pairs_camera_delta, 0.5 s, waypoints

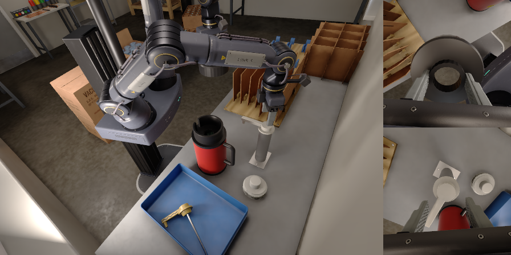R 274 -43 702, 14 68 72, -3 73 -68, 62. L 91 -301 812, 14 67 73, -93 33 -13, 58. Base. Camera 1536, -14 -67 -72

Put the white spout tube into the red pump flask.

R: position x=+13 y=+33 z=+39 rotation rx=+0.0 ry=+1.1 rz=+0.8 | L: position x=+0 y=+0 z=+0 grip=-10
